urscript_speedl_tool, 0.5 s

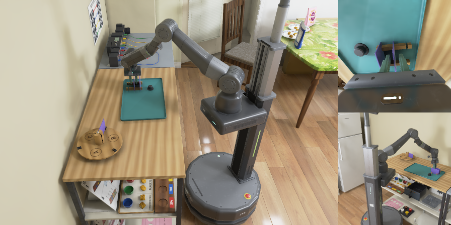R -245 1031 1612, -1 99 15, -100 0 -8, 24. Base. Camera 1089, 0 63 78, 100 0 0

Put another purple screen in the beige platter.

speedl(in_tool([0.001, -0.001, 0.007, 0.00, 0.00, 0.00]), a=5)
rq_move(255)
set_base([0.000, 0.000, 0.000])
